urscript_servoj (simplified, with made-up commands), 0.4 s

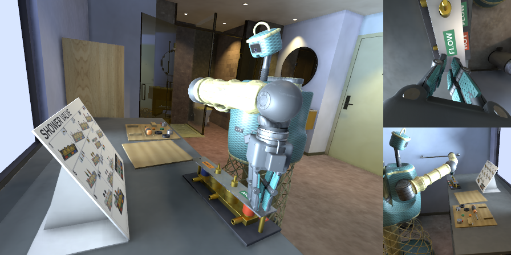R joints 102 -24 88 52 -77 -92 20, 676 477 102, 0 0 -100, -82 57 0, 14. Torso joints 497. Base. Camera 1056 693 364, -58 -78 -25, -81 58 9
servoj([1.7853, -0.4115, 1.5397, 0.9077, -1.3447, -1.5971, 0.3526])
rq_move(223)
set_torso([0.497])
set_base([0.000, 0.000, 0.0000])

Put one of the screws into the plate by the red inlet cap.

servoj([1.7993, -0.2452, 1.5829, 1.1693, -1.3467, -1.6186, 0.2796])
rq_move(132)
set_torso([0.498])
set_base([0.000, 0.000, -0.0001])
